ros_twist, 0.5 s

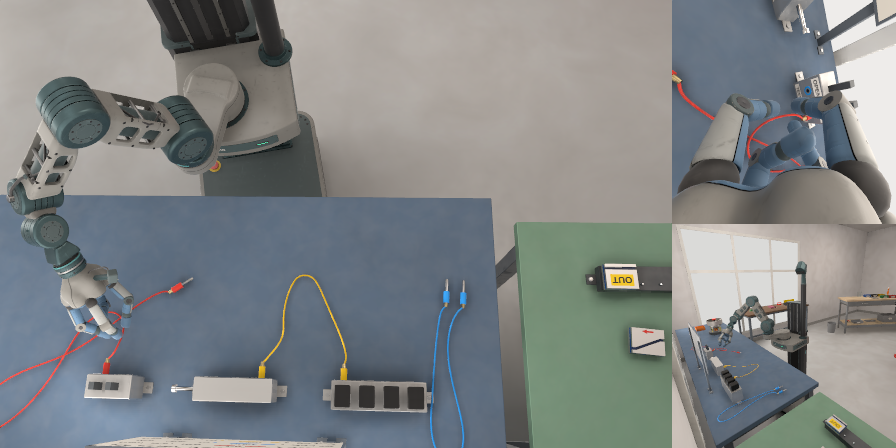R 593 -273 81, 68 21 -70, 39 -92 10, 22, tips 0 -20 157, 26 0 158, 0 20 158, 24 0 99. Base. Camera 833 244 1292, -31 0 -95, 16 99 -5

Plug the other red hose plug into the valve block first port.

twist: {linear: {x: -0.034, y: 0.036, z: 0.000}, angular: {x: -0.13, y: 0.12, z: 0.68}}
gripper: {position: 0.021}
thumb: {thumb_x: 0.000, thumb_y: 0.000, thumb_z: 0.000}
index: {index_x: 0.000, index_y: 0.000, index_z: 0.000}
middle: {middle_x: 0.000, middle_y: 0.000, middle_z: 0.000}
ring: {ring_x: 0.000, ring_y: 0.000, ring_z: 0.000}
cmd_vel: {linear: {x: 0.000, y: 0.000}, angular: {z: 0.000}}
